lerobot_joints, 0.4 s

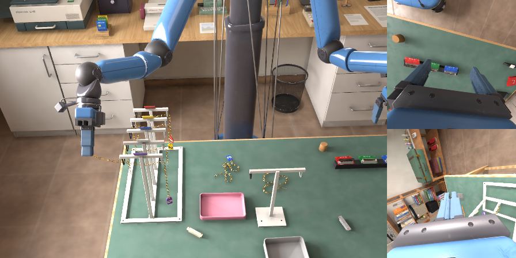R joints 39 39 72 24 -74 -124, 680 -584 290, 70 -7 -71, -71 3 -70, 5. L joints 29 16 98 0 -114 -29, 464 432 155, 0 0 -100, 0 100 0, 94. Torso joints 758. Base. Camera 1489 -307 1055, -75 3 -66, 6 100 -3
{"right_j1.pos": 38.5, "right_j2.pos": 39.5, "right_j3.pos": 72.3, "right_j4.pos": 23.6, "right_j5.pos": -73.5, "right_j6.pos": -123.8, "right_grip.pos": 5, "left_j1.pos": 29.4, "left_j2.pos": 16.0, "left_j3.pos": 97.8, "left_j4.pos": 0.0, "left_j5.pos": -113.8, "left_j6.pos": -29.4, "left_grip.pos": 100, "t1.pos": 758.1, "forward.pos": 0.0, "left.pos": 0.0, "turn_left.pos": 0.0}

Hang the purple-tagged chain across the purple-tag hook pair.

{"right_j1.pos": 40.3, "right_j2.pos": 40.2, "right_j3.pos": 59.1, "right_j4.pos": 32.1, "right_j5.pos": -66.9, "right_j6.pos": -133.4, "right_grip.pos": 0, "left_j1.pos": 29.4, "left_j2.pos": 16.0, "left_j3.pos": 97.8, "left_j4.pos": 0.0, "left_j5.pos": -113.8, "left_j6.pos": -29.4, "left_grip.pos": 100, "t1.pos": 758.1, "forward.pos": 0.0, "left.pos": 0.1, "turn_left.pos": 0.0}
